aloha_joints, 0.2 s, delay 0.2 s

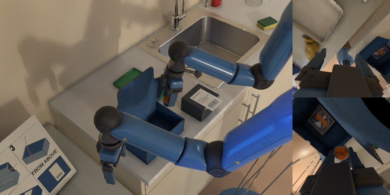R joints -11 7 110 3 -109 -15, 480 -125 130, 12 8 -99, 47 -88 -1, 48. L joints 3 26 89 0 -115 -3, 574 241 166, 0 0 -100, 0 -100 0, 94. Torso joints 845. Base. Camera 307 768 1049, 20 -68 -71, -97 -25 -3
[0.052, 0.451, 1.559, -0.001, -2.009, -0.051, 1.00, -0.194, 0.117, 1.916, 0.058, -1.896, -0.270, 0.51, 0.845, 0.000, 0.000, 0.000]

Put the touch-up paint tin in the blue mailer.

[0.050, 0.450, 1.560, -0.001, -2.009, -0.050, 1.00, -0.318, 0.191, 1.759, 0.029, -1.814, -0.210, 0.40, 0.845, 0.000, 0.000, 0.000]
